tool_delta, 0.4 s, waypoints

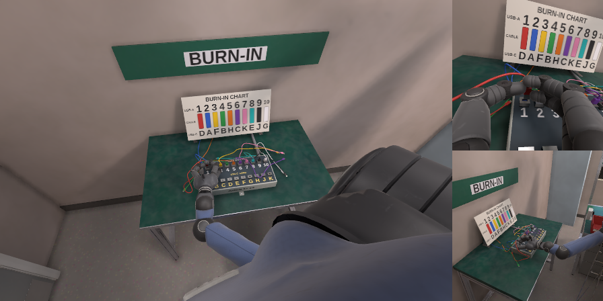R -101 846 618, -5 24 97, 99 -11 8, 0, tips 0 -14 159, 15 1 158, -15 15 162. Base. Head -35 50. Camera 953, 0 77 64, 100 0 0

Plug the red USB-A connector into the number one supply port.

R493495502497502493500t500505497i500500500m500492496 B500500500 E501500
